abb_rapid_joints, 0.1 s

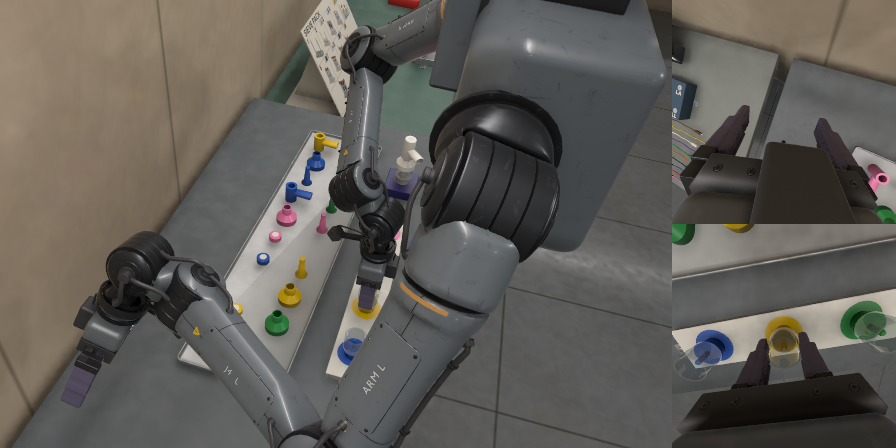R joints 48 29 -116 113 -57 -51 -13, 157 -119 58, 0 0 -100, 0 -100 0, 41. L joints 12 29 -34 106 32 -95 8, 502 298 221, 33 35 -88, 16 -94 -31, 94. Torso joints 650. Base. Camera 101 701 1010, 12 -72 -68, -96 -25 9
T_ROB_R: MoveAbsJ [48.3,29.1,-116.3,113.1,-57.0,-50.9,-12.8], vmax, fine, tool0;
T_ROB_R: g_MoveTo 40.9;
T_ROB_L: MoveAbsJ [11.8,29.4,-34.2,106.0,32.2,-95.0,8.4], vmax, fine, tool0;
T_ROB_L: g_MoveTo 94.0;
Set_torso [650.2];
Set_base [0.0,0.0,0.0];

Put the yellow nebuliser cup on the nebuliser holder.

T_ROB_R: MoveAbsJ [48.3,29.1,-116.3,112.9,-56.7,-50.9,-13.2], vmax, fine, tool0;
T_ROB_R: g_MoveTo 64.1;
Set_base [-0.1,0.0,0.0];
